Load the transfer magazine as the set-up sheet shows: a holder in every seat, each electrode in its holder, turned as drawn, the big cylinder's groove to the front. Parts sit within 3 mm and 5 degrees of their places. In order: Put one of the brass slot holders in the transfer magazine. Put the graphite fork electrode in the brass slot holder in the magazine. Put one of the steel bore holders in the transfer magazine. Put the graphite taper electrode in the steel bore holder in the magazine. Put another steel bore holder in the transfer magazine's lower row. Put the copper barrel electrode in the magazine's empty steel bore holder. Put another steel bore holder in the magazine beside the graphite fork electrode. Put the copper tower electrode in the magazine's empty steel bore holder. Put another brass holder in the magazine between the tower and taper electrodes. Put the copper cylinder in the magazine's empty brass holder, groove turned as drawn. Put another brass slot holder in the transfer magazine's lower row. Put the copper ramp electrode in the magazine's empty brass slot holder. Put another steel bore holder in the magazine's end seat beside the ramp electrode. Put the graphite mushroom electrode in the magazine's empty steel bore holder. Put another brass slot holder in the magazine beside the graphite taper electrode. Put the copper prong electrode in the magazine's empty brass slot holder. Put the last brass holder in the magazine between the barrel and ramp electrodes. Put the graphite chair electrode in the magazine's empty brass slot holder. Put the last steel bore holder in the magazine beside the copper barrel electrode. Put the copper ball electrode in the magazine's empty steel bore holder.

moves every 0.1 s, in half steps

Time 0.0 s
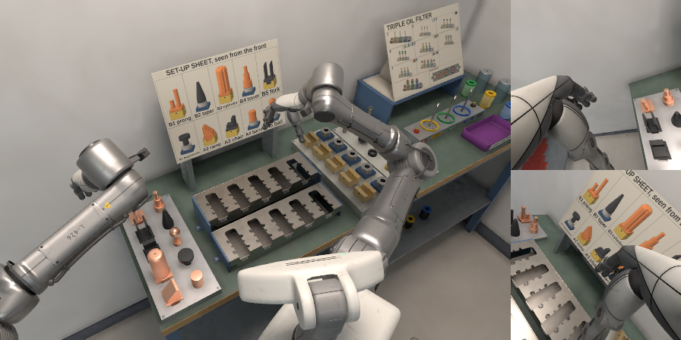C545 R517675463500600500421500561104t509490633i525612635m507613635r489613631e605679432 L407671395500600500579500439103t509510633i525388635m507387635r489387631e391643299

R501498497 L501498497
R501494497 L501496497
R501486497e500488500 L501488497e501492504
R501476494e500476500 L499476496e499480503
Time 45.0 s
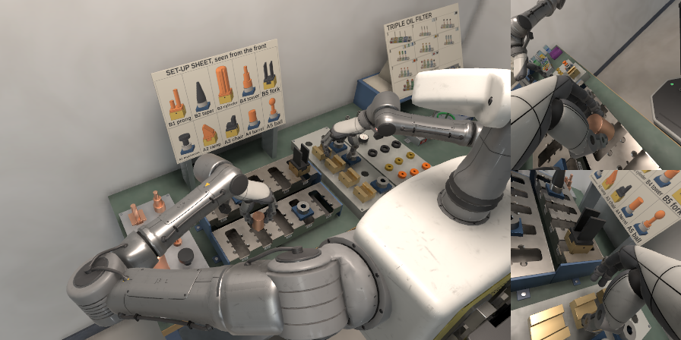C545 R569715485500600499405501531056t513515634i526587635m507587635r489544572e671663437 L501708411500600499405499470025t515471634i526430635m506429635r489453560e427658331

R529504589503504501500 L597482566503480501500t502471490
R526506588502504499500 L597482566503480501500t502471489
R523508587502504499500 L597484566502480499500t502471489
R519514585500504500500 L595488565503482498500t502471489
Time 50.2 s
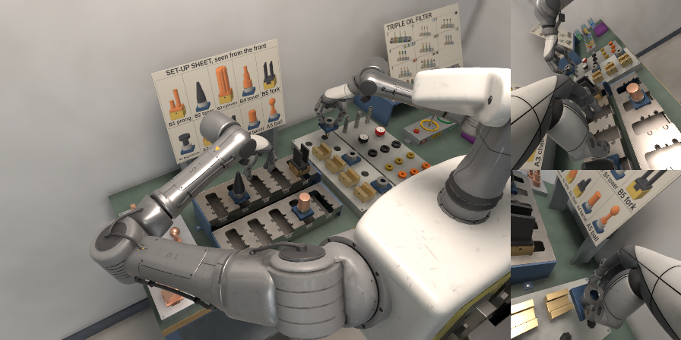C545 R560700511501600500406501535031t515527634i527575635m506574635r489545562e656655450 L496690438501600500423501436048t513481634i526417635m507416635r489457571e433655349

R405438452t502528491 L400472508500486500500
R408438443t502528491r500501499 L399478506500486500500
R413438435t502528491 L397486507499486503500
R418440429t502528491 L397500507499486503500
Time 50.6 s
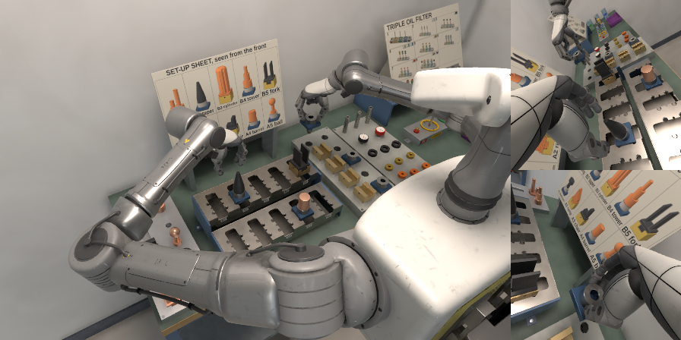C545 R541689499501600500406501535031t515527634i527575635m506574635r489546560e645654455 L475686440500600500429500429048t513481634i526417635m507416635r489457571e428650342

R422442424t502528491 L397512507500486500500
R429444420t502528491 L402526507500486500500
R433448412t502528491 L402534507501488502500
R443462413t502528491 L404542507499488503500
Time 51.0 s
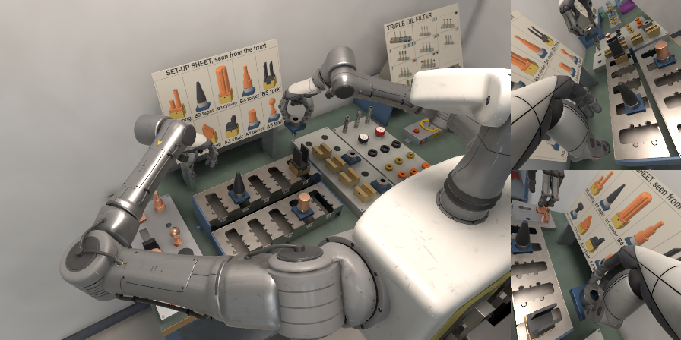C545 R527679483501600500406500535031t515527634i527575635m506574635r489546560e635654458 L455692442501600500436501423048t513481634i526417635m507416635r489457571e426649338

R453480421t501528491 L406544506499486503500
R463516429t501528491 L407544508501486502500
R469554434t501528491 L410544508501488502500
R476584444t501528491 L410544508501488502500
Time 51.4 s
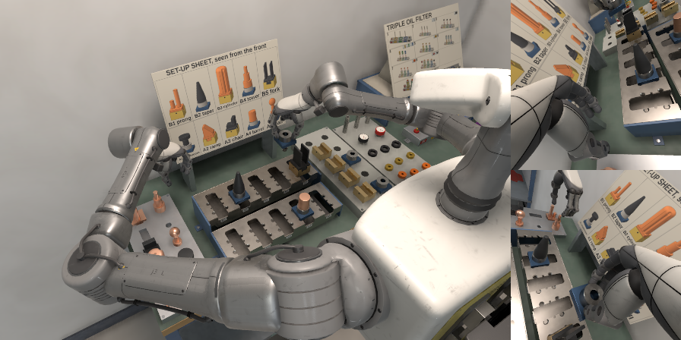C545 R519685469501600500406501535031t515527634i527575635m506574635r489546560e628659457 L435701444501600500443500418048t513481634i526417635m507416635r489457571e426651337

R481598453t501528491 L410546508499488503500
R490606466t501528491 L417548508499488503500
R497604481t501528491 L428552506501490502500
R502588492501500502500t501528491 L450548504501494502500
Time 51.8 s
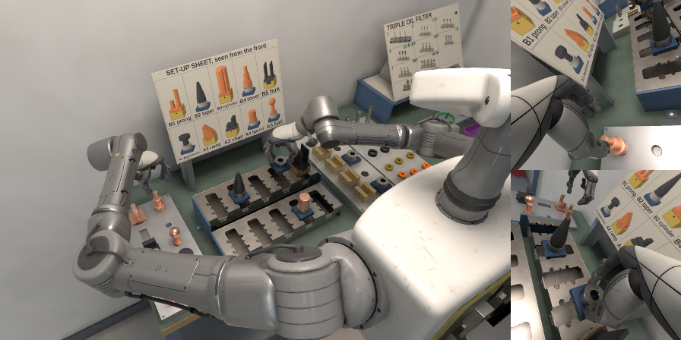C545 R517706463501600500406501535031t515527634i527575635m506574635r489546560e627672450 L418712445501600500450500414048t513481634i526417635m507416635r489457571e429654341

R503566498t501528491 L472542501
R503536498t501528491 L491526501
R503512498t501528491
Rt501528491
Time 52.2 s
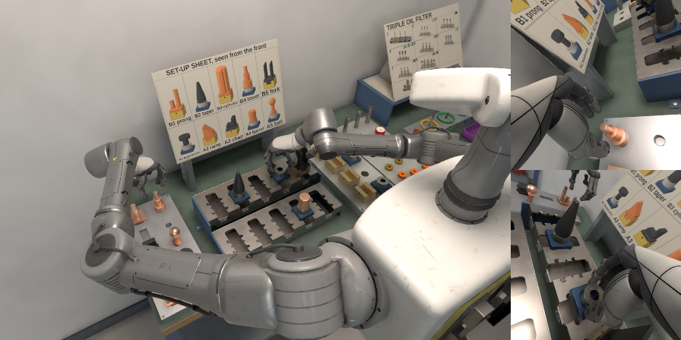C545 R517714463500600500406500535031t515527634i527575635m506574635r489546560e628677446 L415717446501600500450500413048t513481634i526417635m507416635r489457571e431656344

Rt501528491
Rt501528491
Rt501528491
Rt501528491
R503496501t501528491 L507496500
Rt501528491
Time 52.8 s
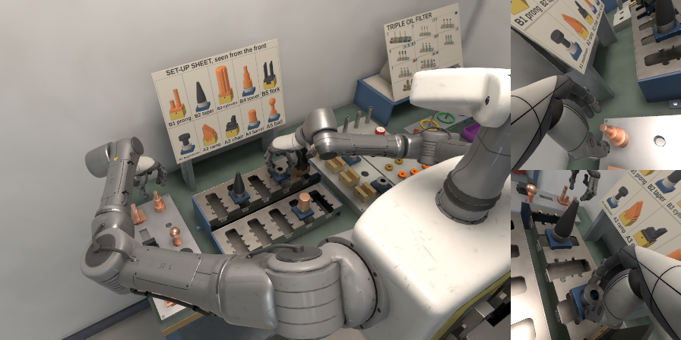C545 R517714463500600500406500535031t515527634i527575635m506574635r489546560e628677446 L416717446500600500450500413048t513481634i526417635m507416635r489457571e431656344

R503494501t501528491
Rt500528491
Rt500528491
Rt500528491 L503500498t500498500i500502500m500502500
R503498498498498501500t500528491 L503516498t501495500i500505500m500505500
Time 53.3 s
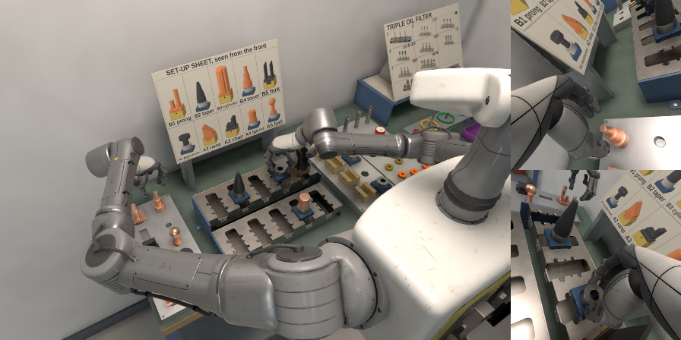C545 R517714464500600500406500535031t515527634i527575635m506574635r489546560e628677447 L416717446500600500450500413047t513481634i526417635m507417635r489457571e431656344

R505502497496498501500t500528491 L505534497t501495500
R504510499496498501500t500528491 L503552498t501496500i500504500m500505500
R502514499t500528491 L503556498t500496499m500501500
R502514499t500528491 L503548498t501490498i499505499m500504499r500500497
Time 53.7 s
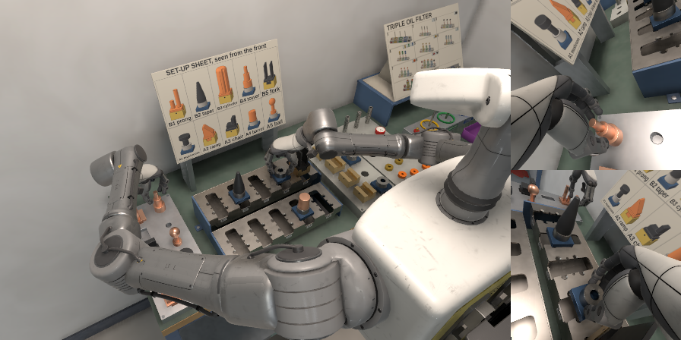C545 R517716463500600498406501533031t515527634i527575635m506574635r489546560e629678446 L416727446501600499450500414036t514475634i526423635m507423635r489457571e433660346

R503510498t500528491 L502532499t500499500i500501500m500501500r500499500
Rt500528491 L503516498t500496500i500502500m500503500r500500499
Rt500528490m500488496 L502504496501500502500t499505501i500498501m500499501r500500502
Rt500528490
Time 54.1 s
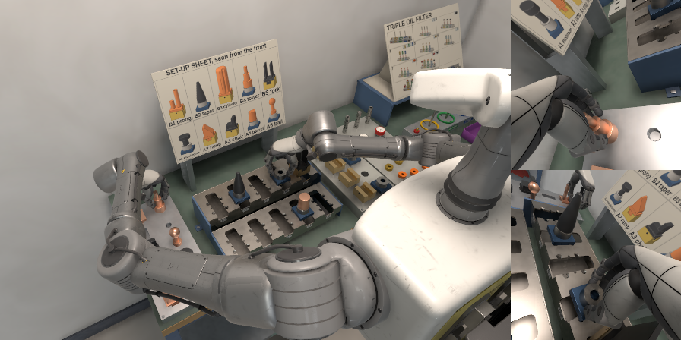C545 R517718463500600498406500533031t515527634i527575635m506574634r489546560e629678446 L416732446500600500450500414030t515471634i525425635m507425635r489456570e435662347

Rt500528491 Lr500500501
R501502497t500520494i498489497m500491497 L503496498t500498500i500503500m500502500
R501500497t500506499i499497500m500497500 Lt501495500i500506500m500505500
Rt500499500i500501500m500501500 L503494498t501495500i500506500m500505500
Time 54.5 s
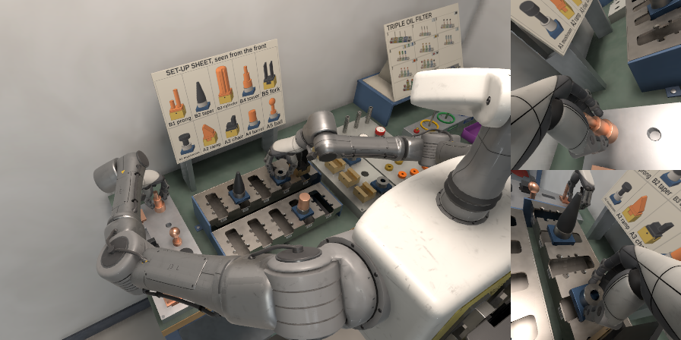C545 R517718463500600498406500533032t515526634i526575635m506574635r489546560e629678446 L416731446500600500450500414029t515472634i525427636m507426635r489456572e435662347

Lt501496500i500506500m500505500
R503500498i500501500m500501500 L502496499t501496500i500506500m500505500
Rt500500499i500501500m500501500 Li500506500m500505500
R502494499t500498500i500503500m500503500 Lt500501500i500502499m500503500
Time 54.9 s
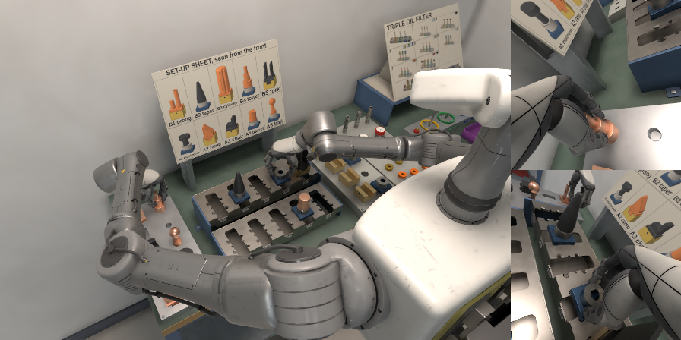C545 R517718463500600498406500533036t514525634i527577636m506576635r489546560e629678446 L416731446500600500450500414021t515469634i526432636m507431636r489456572e435662347

R502484499t499493500i500507500m500508500r500499504 Lt501488496i499507497m499505497r500500498
R502470499t498490501i499510500m500511500r500499506 Lt502476492i498512495m499510495r500500497
R502454499t498489500i499510500m500511500r500499506 Lt503469488i497516494m499513493r500500497
R502440499t499491500i499508500m500509500r500499505 L503492498t503470488m500513494r500500497
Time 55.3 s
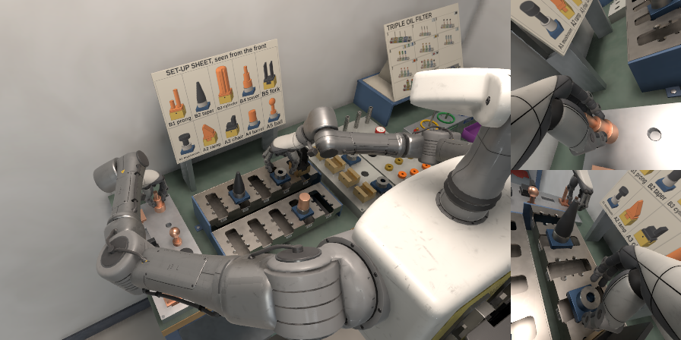C545 R517713463500600498406500533056t513515634i526587636m506588635r489545566e629676447 L416731446500600500450500414017t516467634i526434635m506433635r489456569e435662347

R501426497i500505500m500504500r500498505 L503476498t503471489r500500497e495486503
R503420498 L503454498t503471489r500500497e487476499
R506420501 L512430500t503471489r500500497
R509428503500498500500 L527418501t503471488i498516494r500499497
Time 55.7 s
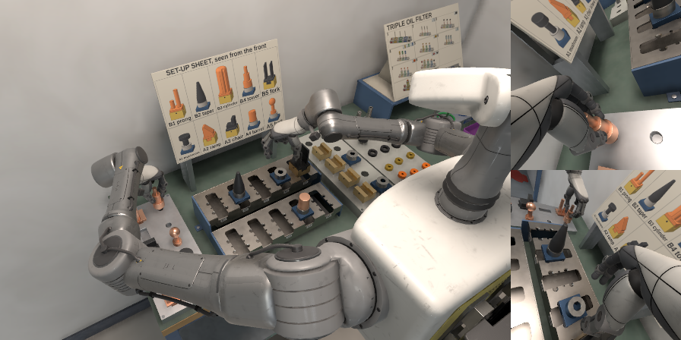C545 R517698464500600498406500533066t512510634i526592636m506592635r489543571e628669452 L417724446500600500450500413017t516467634i525434635m507433635r489456565e432659345

R518446512500492500500 L552416507t503471488r500499497
R527464523500486500500 L574422511t502471488r500499497
R539482534500480500500 L594432516t502472489r500499498
R547490543500476500500 L598436515t502472489r500499499
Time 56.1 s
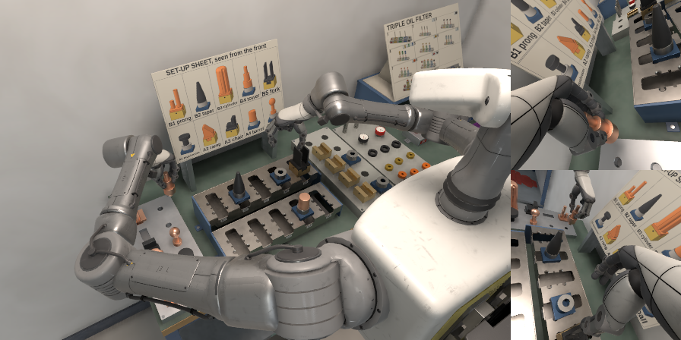C545 R522690468500600499403500525066t512510634i526592636m506592635r489543571e632662455 L430709448499600500450500413017t516466634i527434635m507433635r489455561e429655341

R549498547500472500500 L601440516t502472489r500498499
R549500547500470500500 L598438515t502472489
R548504545500470500500 L597440513t502472489e505486526
R548508545501472502500 L597440513t502472489e508486531
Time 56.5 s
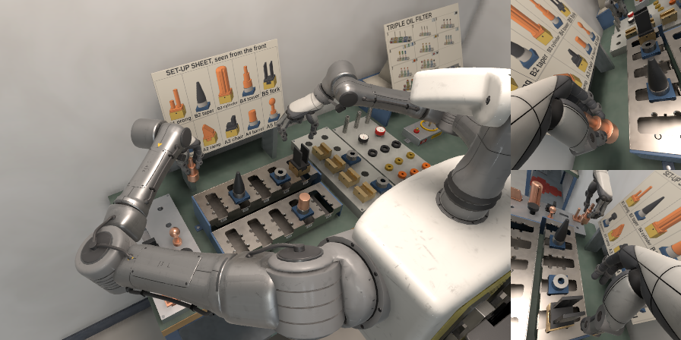C545 R532690478500600499400500504066t512510634i526592636m506592635r489543571e640655456 L450698452499600500450500413017t516466634i527434635m507433635r489453560e429653344

R548512545501472502500 L597440513t502472489e511488536
R548518545500472500500 L598440515t502471489e516490542
R548526545500472500500 L598442515t503471489e518488546
R548532545500472500500 L598448515t503472489e521488551
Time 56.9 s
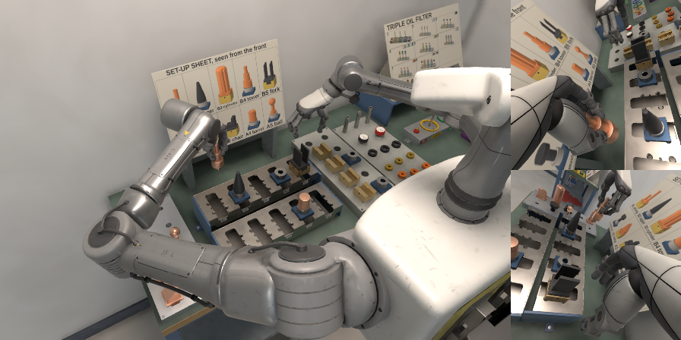C545 R541694488500600499401499484066t512510634i526592636m506592635r489543571e644652456 L470687455500600500450500413017t516466634i527434635m507433635r489453560e432650351

R547542543502472499500 L597460513t503472488
R544548543502472499500 L596478512t503471488
R542556539502472499500 L599502512t503471489
R541560538502474499500 L602520515t503472489
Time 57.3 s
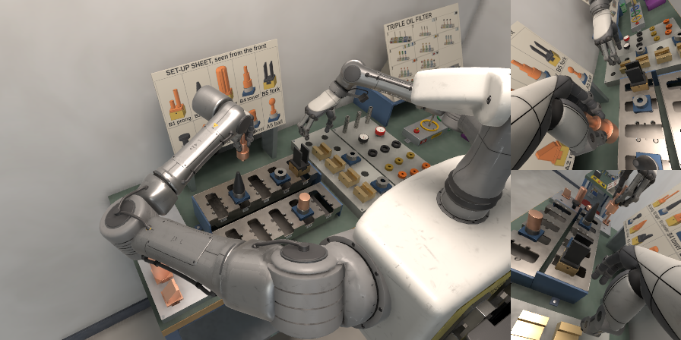C545 R550704497500600499406499465066t512510634i526592636m506592635r489543571e642654456 L489683459500600500450500413017t516466634i527434635m507433635r489453560e437651361

R536564534502478499500 L605530515t503472489
R534562530502480499500 L602534515t503472489i496516494
R527558523502486499500 L593540511t503471489
R520552516502492499500 L576544508t503471489
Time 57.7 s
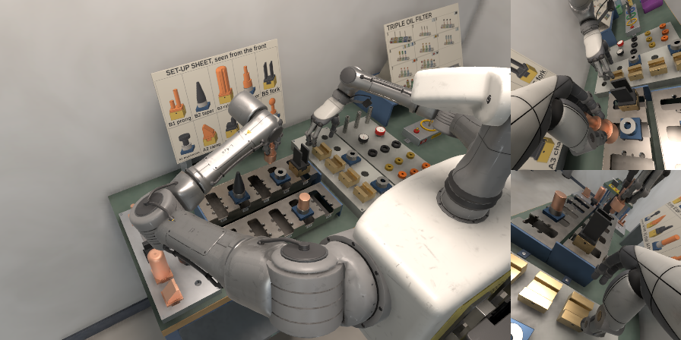C545 R557718504499600499412499452066t512510634i526592636m506592635r489543571e637657456 L510691463500600499450499413017t516466634i526433635m507433635r489453560e448658370

R509542506 L549544502t503471489
R503528501 L523538499t503471488
R499512496 L505520497t503471488
Lt502471488
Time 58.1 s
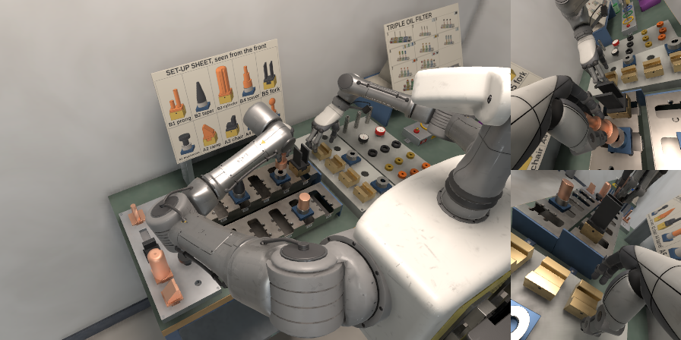C545 R559725506500600499413499451066t512510634i526592636m506592635r489543571e634660455 L517699464500600500450499413017t516467634i525433635m507433635r489453560e453663372

Lt502471488
Lt502471489
Lt502471489
R498498497 Lt502471489
L497496495t502471488
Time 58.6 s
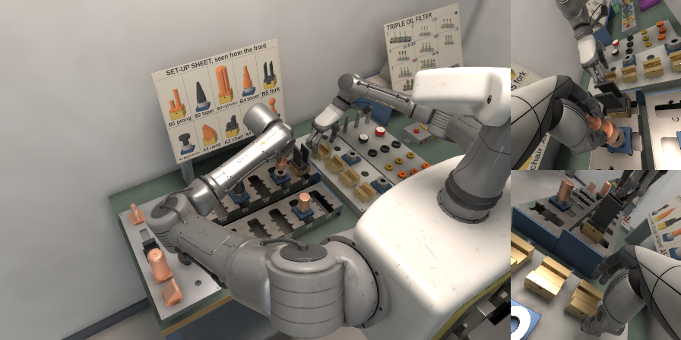C545 R559725506500600500413500451066t512510634i526592636m506592635r489543571e635660455 L517699464500600500450500413017t516467634i525433635m507433635r489453560e453663372

R497496495 L494496494t502471488
Lt502471488
Lt502471488
R499496496 Lt502471489
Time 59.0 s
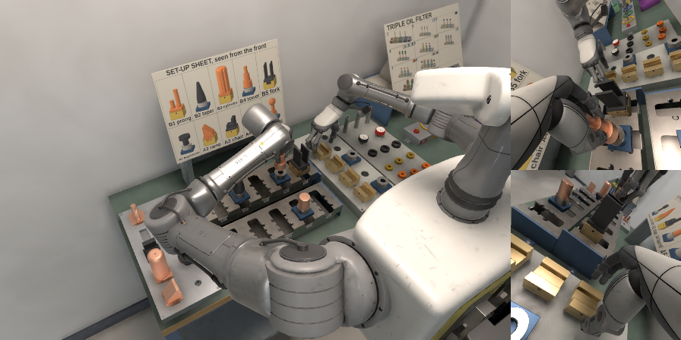C545 R558725505500600500413500451066t512510634i526592636m506592635r489543571e635660455 L516699463500600500450500413017t516466634i525433635m507433635r489453560e452664371

Lt502471489
R499504496t500502500 L502496496502500499500t502471489
R499518496500498500500t500507500i500498500m500498500 L503498498t502471488
R499530496t500502500i500499500m500499500 L503504498501500497500t502471488
R501530497t500502500i500499500 L502512499t502471488
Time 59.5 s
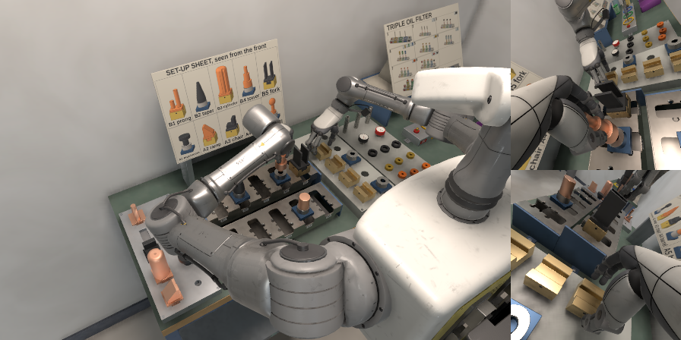C545 R558728505500600500413500450061t513514634i526591636m506591635r489543571e633662455 L517700464501600500450501414017t516467634i525433635m507433635r489453560e453664371

R499522496t500498500i500499500m500499500 L501518497t502471488
L499520496t502471489
R499500496i500499500 L499518496t502471489
L499514496t502471489
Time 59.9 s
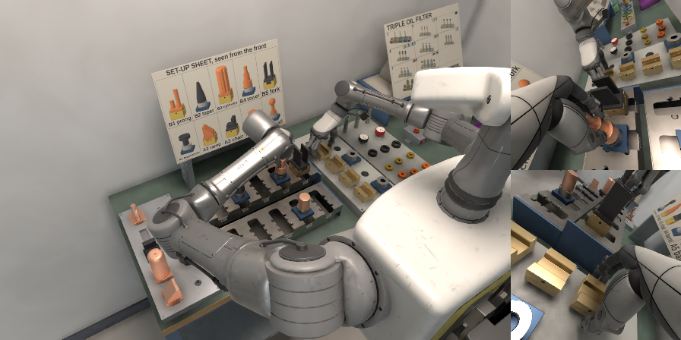C545 R558731505500600500413500450061t512513634i526590636m506590635r489543571e632663454 L517704464501600500450501413017t516466634i525433635m507433635r489453560e454667370

L499506496t502471488
Lt502471488
L501498497t502471488
Lt501471489m499513495
Lt501471489
Rt501503500i500497500m500497500 L501500497t500485496i499509498m500507498
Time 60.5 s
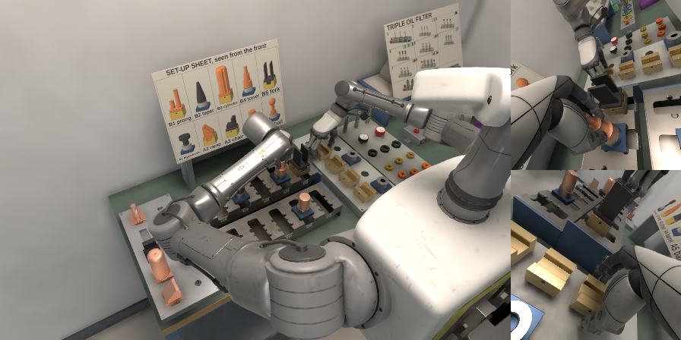C545 R558731505500600500413500450061t512513634i526590636m506590635r489543571e632663454 L517705463501600500450501413017t516467634i525433635m506433635r489453560e454667370

R501494497t501505500i500495500m500495500 Lt500500499i501500500m501500500
Ri500495500 Lt500500499i500499500m500499500
Rt501504500i500495500m501495500 L499498496t500500499
Rt501504500i500495500m501495500 L499498496i499499500m500499500
